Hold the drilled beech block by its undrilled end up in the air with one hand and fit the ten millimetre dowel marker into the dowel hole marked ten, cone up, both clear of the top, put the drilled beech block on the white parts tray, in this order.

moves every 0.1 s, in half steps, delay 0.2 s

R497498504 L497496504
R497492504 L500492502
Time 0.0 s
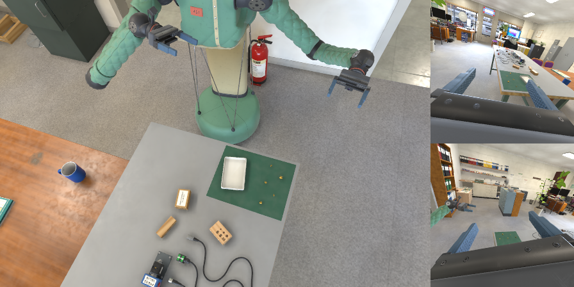C562 R459677439582507443449462423110e325759492 L604738413449507414414497551110e617809559

R497480504e502486500 L500480502e503482494
R500464502e502470500 L500464502e501466496
R499450504e502456500 L497448504e503452494
R497442504e503450494 L497440504e507450491
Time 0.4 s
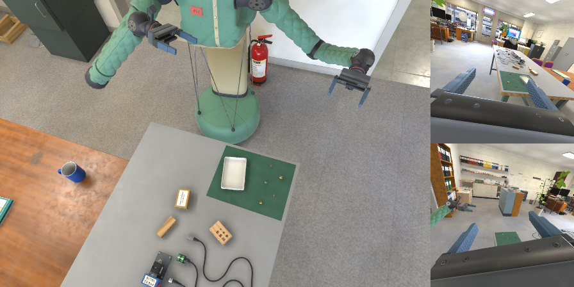C562 R459675439582507443449462423110e325757492 L604735413449507414414497551110e617808559

R497442504e503450494 L497440504e507450491
R498450502e502456498 L500450502e503452494
R499454504e502460500 L500454502e503454494
R497454504e502460500 L498452502e503456494
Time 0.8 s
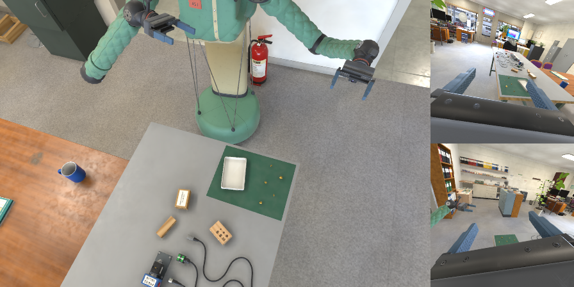C562 R459663439582507443449462423110e325745491 L604723413449507414414497551110e618796559

R497454504e502460500 L497452504e501456494
R497458504e501464504 L497458504e498458498
R497468504e501470508 L497468504e494462499
Re501484506 L497480504e496476497
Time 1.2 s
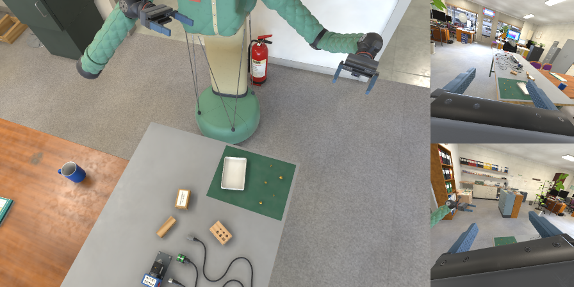C562 R459654439582507443449462423110e325736491 L604715413449507414414497551110e618787559

Le501492496
L500498502
R500494502
hold
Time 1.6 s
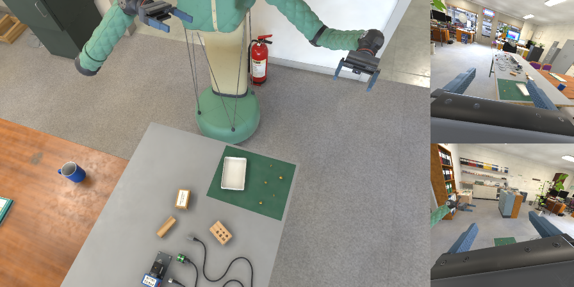C562 R459653439582507443449462423110e325734492 L604713413449507414414497551110e617785560

hold
R498502500 L494498501500502498500
R497510490502502500500 L487502494503504496496
R500526472504506501500 L476510485507506495500
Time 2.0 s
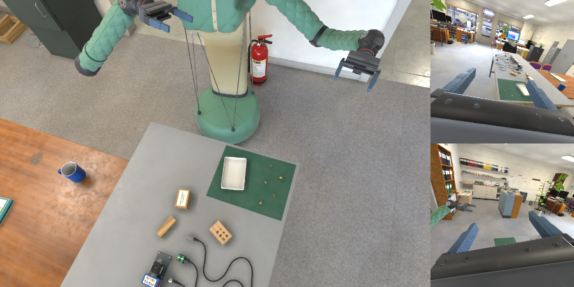C562 R459653439582507443449462423110e325734492 L604713413449507414414497551110e617785559

R502542456506508503496 L467518475511510493493
R505558438508510503500 L453528463517514490500
R506570426512512504495 L444534456520518487496
R507574422512514504500 L438538451521520483500
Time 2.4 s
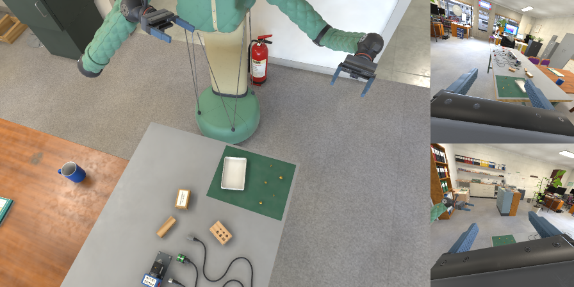C562 R460661429578511439446465424106e328739493 L597717407444516419418497557102e623780555

R505576420512514504500e527532498 L436540451521522481495
R505578418512514504500e529530496 L434540450521522481500
R503576420512514504495e531530494 L436540451519522480495
R503578420512516502500e537532493 L434540450519522480500
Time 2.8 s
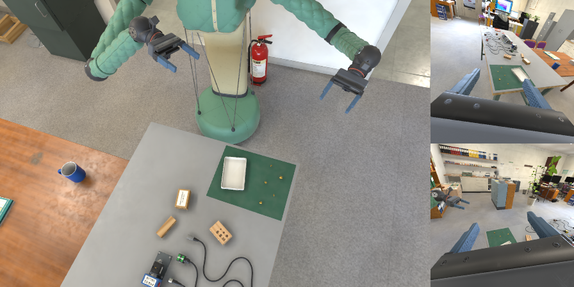C562 R461675414573517434440469426104e332744492 L586725398436533430426498567093e632771547

R505578420512516502500 L436540451519522478496
R505576420512514502500 L436540449517520478500
R505576422512514502496 L438538449515520478495
R504574424512514502500 L440538451515520478500e517430393
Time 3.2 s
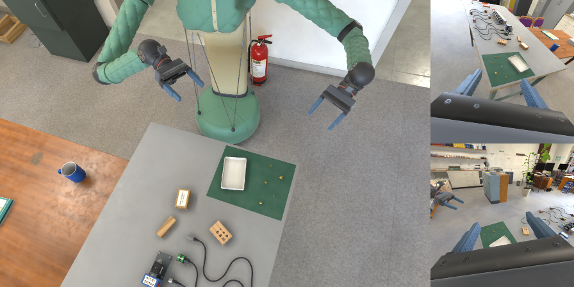C562 R463694395565525428433475430099e340751491 L572736385433552448438498578084e643753526

R504570426510514501497 L444534454515520478495e511428392
R503562434510512501500 L449530459511518479500e500440401
R503558438510512501500 L453526463509518479500e477476406
R504558440510512501500 L455528463509516481495e438536405
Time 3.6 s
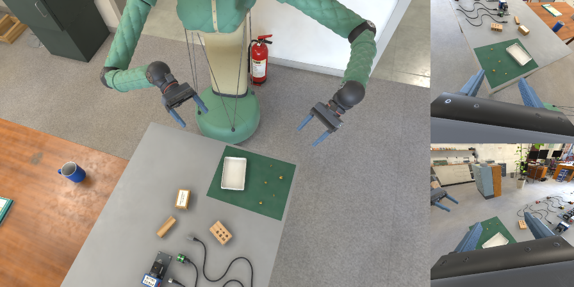C562 R464708380559531425427479434092e346755489 L561743376435566462448498585074e646742511

R505562436510512501500 L449530461511518479500e415562399
R506568430510512499496 L442534454511520477496e414546391
R503572422510514499500 L440534449510520475500e420520390
R505576422512514500497 L442536450508520475495
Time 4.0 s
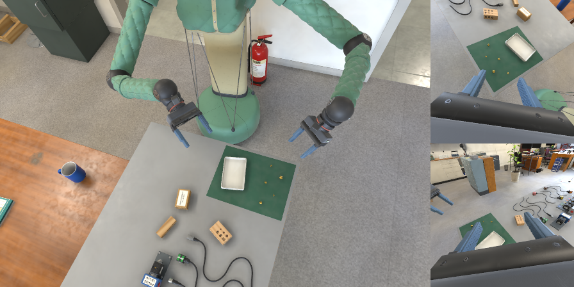C562 R466721366552537423422483439088e354758486 L552750368441577475459498591065e638744494

R505572422512514500500 L442536450506520473500
R506574424512514500500 L443536448506520473495
R505574422510514499500 L443536448506522473500
R505574422510514499496 L445536448506522473496
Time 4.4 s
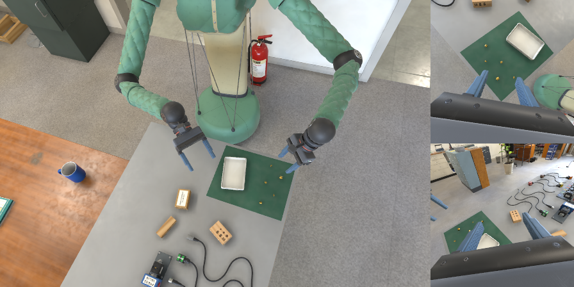C562 R467740347544545422416490446085e367761481 L538760355456589489475499597055e619745469

R505576420512514500500 L443536448504522472500
R507574422512514500497 L445534448502520472495
R506572424512516498500 L445534448500520472500e402490424
R506570426510514497500 L449532448500518474497e401490430
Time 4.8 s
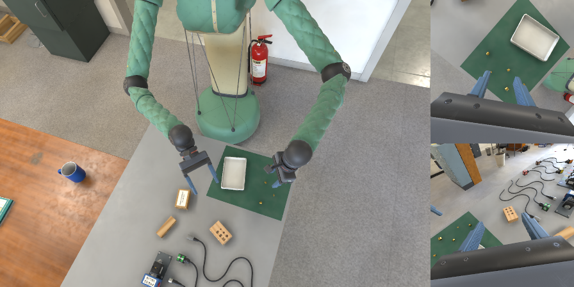C562 R468754332538550422412494453078e376761477 L529768345470595498488499599046e607744456

R505566432508512497500 L452532455499518476500
R504560440508510499500 L463530463499514480500
R506554454506508499500 L473530476498510486500
R507548465504506499500 L484532486497506492500
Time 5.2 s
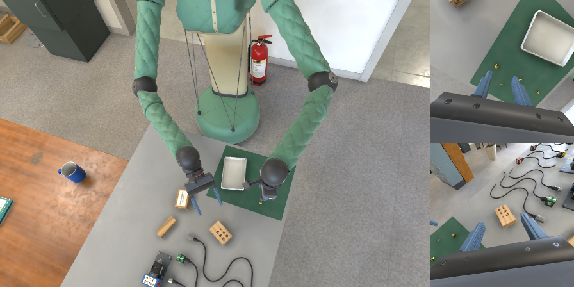C562 R469771315532556423408499461078e393756469 L518776333489599501502499600043e587740442

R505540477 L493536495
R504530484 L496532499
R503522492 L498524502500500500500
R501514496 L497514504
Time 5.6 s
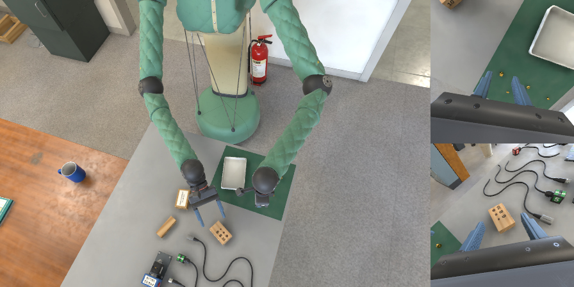C562 R471781309530557424407500463078e400754467 L516784331493600500505500600043e584741440

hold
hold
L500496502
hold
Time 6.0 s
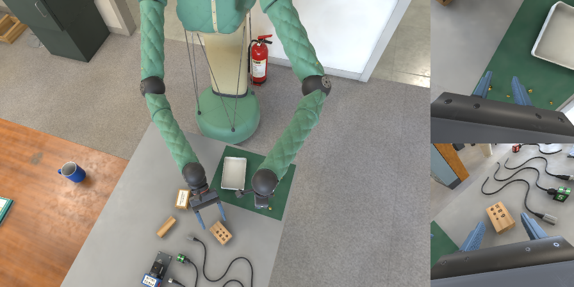C562 R471783308530557424407500463078e401754466 L515786331493600501505500600043e583742440

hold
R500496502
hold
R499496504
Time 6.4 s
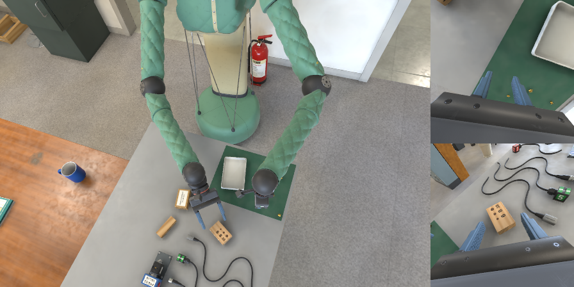C562 R471783308530557424407500463078e401754466 L515786331493600501505500600043e583742441

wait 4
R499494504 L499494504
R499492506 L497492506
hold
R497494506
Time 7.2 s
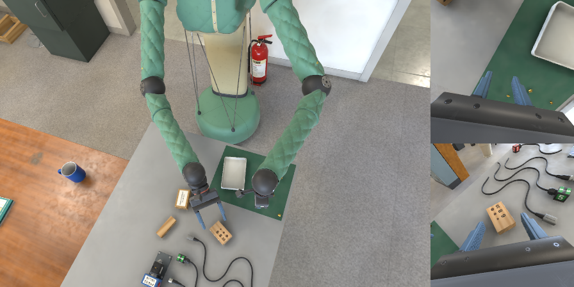C562 R471783308530557424407500463078e401754466 L515786331493600501505500600043e583742441

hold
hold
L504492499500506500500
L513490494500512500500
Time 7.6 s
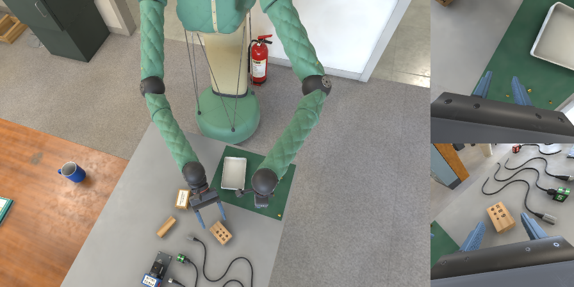C562 R471782309530557424407500464078e401754466 L515786331493600501505500600043e583742441

L527484483498520500500
L536482477498528500500
L540482471500528500500
L538490473500524500500
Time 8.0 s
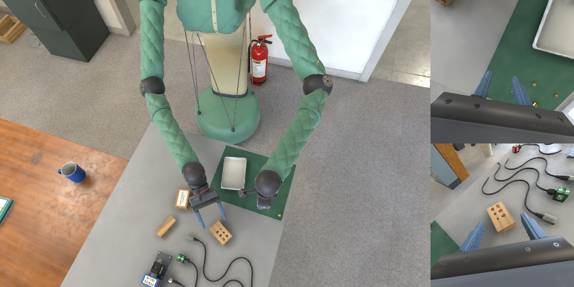C562 R471782309530557424407500464078e401754466 L520784328493600501518500598043e585739439

L538502473500514500500e472490482
L536510475498506500500
L529514480
L527512483
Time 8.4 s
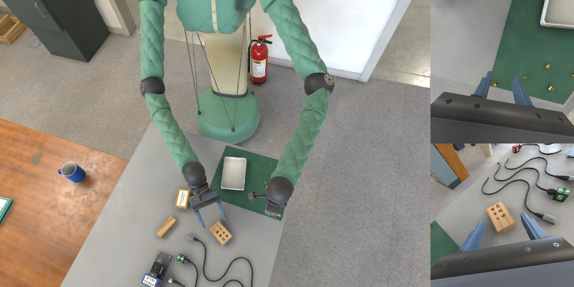C562 R471783309530557424407500464078e401754466 L528784322493600502529500596043e584736437

L518508488
L511504493
L504498499
L502496502
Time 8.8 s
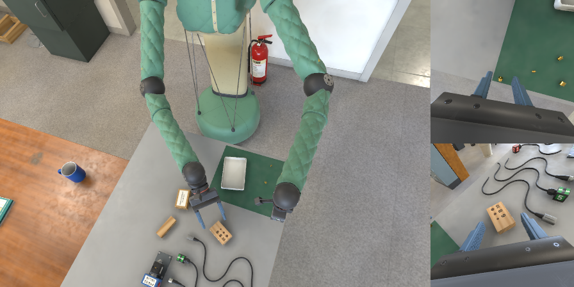C562 R471782309530557424407500464078e401754466 L532787318493600502530500596043e583735437

hold
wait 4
R500500502 L500500502500500500495
R500504500500500500503 L500504502500500498484
R503510496 L499510504500498498500
